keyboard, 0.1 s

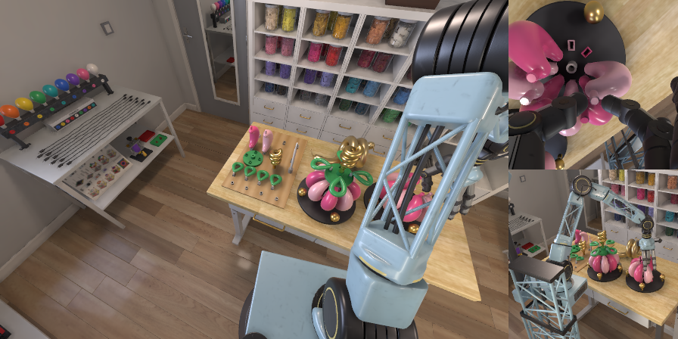R 686 641 382, 3 100 -7, 36 -8 -93, 16, tips 0 -19 174, 30 100 175, 0 20 176, -30 95 176. Base. Camera 848, 0 79 61, 100 0 0

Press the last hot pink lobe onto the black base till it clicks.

> a9 r8 w6 q2 z5 index 0 1 -1 middle 0 0 1 ring 0 2 -1
